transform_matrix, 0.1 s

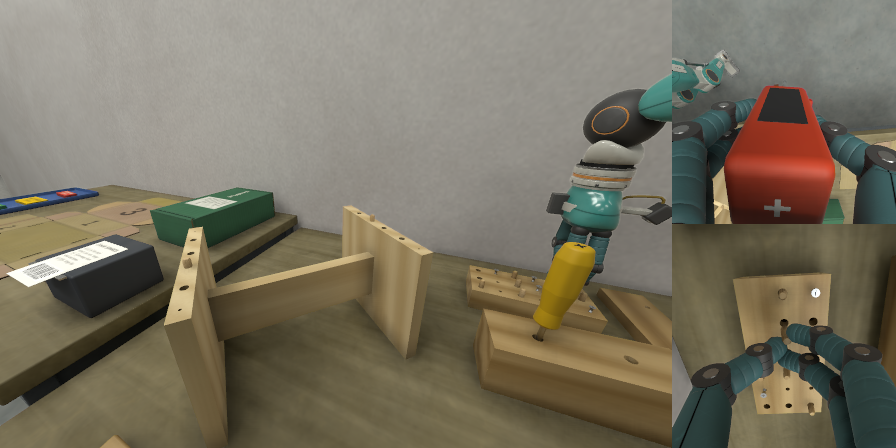R 542 -378 842, 0 -1 -100, -91 42 0, 0, tips 0 -6 145, 12 10 146, -12 1 145. L 167 527 1134, -2 1 -100, 54 84 -1, 35, tips 0 25 144, 12 -27 146, -12 -27 146. Base. Head 0 22. Camera 201 0 1068, 93 0 -38, 0 -100 0
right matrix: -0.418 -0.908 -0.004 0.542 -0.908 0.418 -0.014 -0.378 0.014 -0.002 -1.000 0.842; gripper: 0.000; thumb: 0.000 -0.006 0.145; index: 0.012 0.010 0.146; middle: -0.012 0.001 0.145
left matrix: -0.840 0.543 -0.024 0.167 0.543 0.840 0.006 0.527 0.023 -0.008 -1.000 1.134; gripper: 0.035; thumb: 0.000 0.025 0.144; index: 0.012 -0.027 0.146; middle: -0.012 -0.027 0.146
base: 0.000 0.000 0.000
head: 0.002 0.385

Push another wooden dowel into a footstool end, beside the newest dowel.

right matrix: -0.418 -0.909 -0.006 0.542 -0.909 0.418 -0.013 -0.362 0.014 0.000 -1.000 0.879; thumb: 0.000 0.005 0.140; index: 0.012 -0.002 0.142; middle: -0.012 -0.005 0.142
left matrix: -0.840 0.543 -0.024 0.167 0.543 0.840 0.006 0.527 0.023 -0.008 -1.000 1.135; gripper: 0.020; thumb: 0.000 -0.019 0.118; index: 0.012 0.013 0.128; middle: -0.012 0.012 0.128
